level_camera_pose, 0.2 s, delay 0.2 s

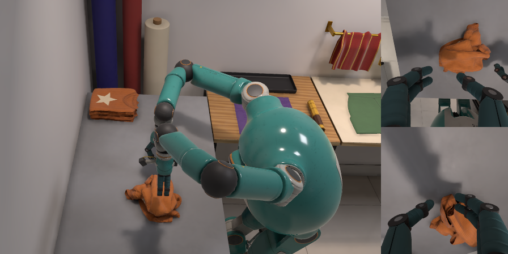R -20 1214 1195, -4 99 -14, 89 -3 -45, 39, tips 0 -29 146, 12 27 147, -12 27 147. L 2 1110 984, 0 100 0, -5 0 100, 46, tips 0 32 146, 12 -31 146, -12 -31 146. Base. Camera 1290, 6 65 76, 100 -9 0
R495804549496599486589497455039t500500500i500500500m500500500 L501777496500600500495500600046t500500500i500500500m500500500 B500500500

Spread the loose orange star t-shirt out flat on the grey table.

R497806546498599483598498479039
